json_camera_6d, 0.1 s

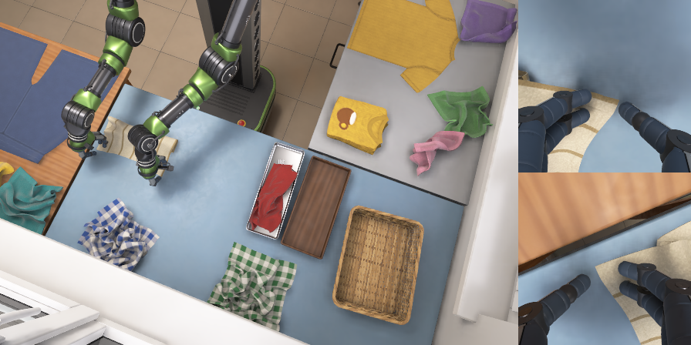R -628 -95 1298, 1 16 99, 61 -78 12, 30, tips 0 -24 146, 12 23 147, -12 23 147. L -380 -2 1279, 2 16 99, -18 97 -16, 29, tips 0 24 145, 12 -22 146, -12 -23 146. Base. Camera 1268, 1 -23 -97
{"right": {"position": [-0.628, -0.095, 1.298], "rotation": [-0.791, -0.601, 0.111, 0.611, -0.782, 0.121], "gripper": 0.030, "thumb": [0.000, -0.024, 0.146], "index": [0.012, 0.023, 0.147], "middle": [-0.012, 0.023, 0.147]}, "left": {"position": [-0.380, -0.002, 1.279], "rotation": [0.983, 0.177, -0.050, -0.183, 0.971, -0.157], "gripper": 0.029, "thumb": [0.000, 0.024, 0.145], "index": [0.012, -0.022, 0.146], "middle": [-0.012, -0.023, 0.146]}, "base": [0.000, 0.000, 0.000]}

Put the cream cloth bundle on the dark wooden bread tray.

{"right": {"position": [-0.634, -0.083, 1.289], "rotation": [-0.791, -0.601, 0.111, 0.611, -0.782, 0.122], "gripper": 0.030, "thumb": [0.000, -0.024, 0.146], "index": [0.012, 0.023, 0.147], "middle": [-0.012, 0.023, 0.147]}, "left": {"position": [-0.384, 0.010, 1.270], "rotation": [0.983, 0.176, -0.050, -0.182, 0.970, -0.158], "gripper": 0.030, "thumb": [0.000, 0.024, 0.145], "index": [0.012, -0.023, 0.146], "middle": [-0.012, -0.023, 0.146]}, "base": [0.000, 0.000, 0.000]}
